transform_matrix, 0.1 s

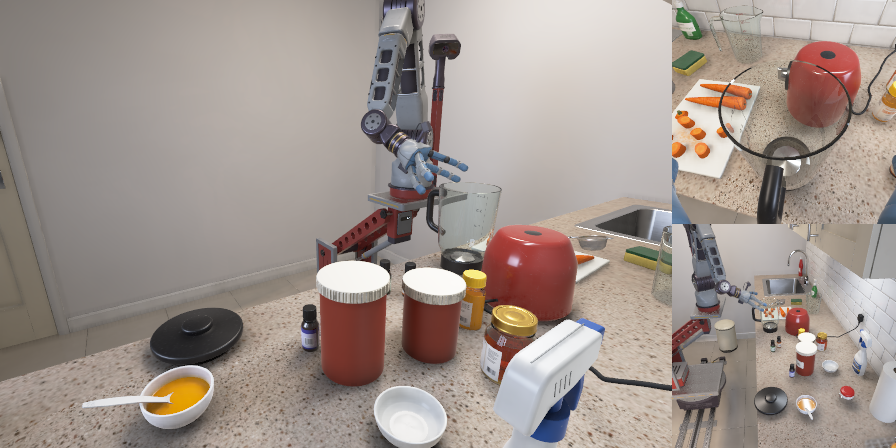R 617 -259 214, 83 23 -50, 26 -97 0, 126, tips 18 -95 132, 18 96 133, -18 96 133, -18 -96 133. Base. Camera 1187 -944 366, -81 51 -29, 53 85 -1
matrix: 0.486 0.260 0.834 0.617 0.128 -0.966 0.227 -0.259 0.865 -0.004 -0.502 0.214; gripper: 0.126; thumb: 0.018 -0.095 0.132; index: 0.018 0.096 0.133; middle: -0.018 0.096 0.133; ring: -0.018 -0.096 0.133
base: 0.000 0.000 0.000

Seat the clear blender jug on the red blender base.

matrix: 0.486 0.261 0.834 0.626 0.128 -0.965 0.227 -0.256 0.864 -0.004 -0.503 0.208; thumb: 0.018 -0.092 0.134; index: 0.018 0.095 0.133; middle: -0.018 0.095 0.133; ring: -0.018 -0.095 0.133
